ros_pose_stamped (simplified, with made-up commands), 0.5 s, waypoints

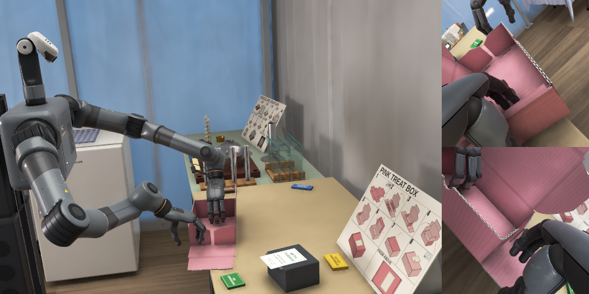R 487 -138 832, 11 0 -99, 99 7 11, 49, tips 17 14 124, 26 79 125, 6 79 125, -15 79 121. L 604 102 802, 3 6 -100, 14 99 6, 71, tips 17 -4 124, 27 -89 125, 6 -93 125, -16 -90 121. Base. Camera 432 -1597 1562, 12 95 -28, 99 -14 -6
right_pose: {position: {x: 0.4874, y: -0.1385, z: 0.8317}, orientation: {x: 0.680, y: 0.731, z: 0.037, w: 0.038}}
right_gripper: {position: 0.0488}
right_thumb: {thumb_x: 0.0168, thumb_y: 0.0140, thumb_z: 0.1237}
right_index: {index_x: 0.0265, index_y: 0.0793, index_z: 0.1248}
right_middle: {middle_x: 0.0056, middle_y: 0.0794, middle_z: 0.1247}
right_ring: {ring_x: -0.0155, ring_y: 0.0793, ring_z: 0.1212}
left_pose: {position: {x: 0.6040, y: 0.1015, z: 0.8015}, orientation: {x: 0.071, y: 0.997, z: 0.029, w: 0.011}}
left_gripper: {position: 0.0708}
left_thumb: {thumb_x: 0.0167, thumb_y: -0.0038, thumb_z: 0.1237}
left_index: {index_x: 0.0274, index_y: -0.0893, index_z: 0.1246}
left_middle: {middle_x: 0.0056, middle_y: -0.0929, middle_z: 0.1246}
left_ring: {ring_x: -0.0165, ring_y: -0.0900, ring_z: 0.1208}
base: {forward: 0.0000, left: 0.0000, turn_left: 0.000}

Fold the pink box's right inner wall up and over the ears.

right_pose: {position: {x: 0.4344, y: -0.1684, z: 0.8262}, orientation: {x: 0.677, y: 0.732, z: 0.049, w: 0.049}}
right_gripper: {position: 0.0484}
right_thumb: {thumb_x: 0.0170, thumb_y: 0.0139, thumb_z: 0.1229}
right_index: {index_x: 0.0267, index_y: 0.0786, index_z: 0.1249}
right_middle: {middle_x: 0.0056, middle_y: 0.0791, middle_z: 0.1247}
right_ring: {ring_x: -0.0157, ring_y: 0.0791, ring_z: 0.1212}
left_pose: {position: {x: 0.6026, y: 0.1087, z: 0.7884}, orientation: {x: 0.072, y: 0.996, z: 0.049, w: 0.003}}
left_gripper: {position: 0.0673}
left_thumb: {thumb_x: 0.0167, thumb_y: -0.0047, thumb_z: 0.1236}
left_index: {index_x: 0.0276, index_y: -0.0894, index_z: 0.1247}
left_middle: {middle_x: 0.0056, middle_y: -0.0862, middle_z: 0.1264}
left_ring: {ring_x: -0.0164, ring_y: -0.0909, ring_z: 0.1209}
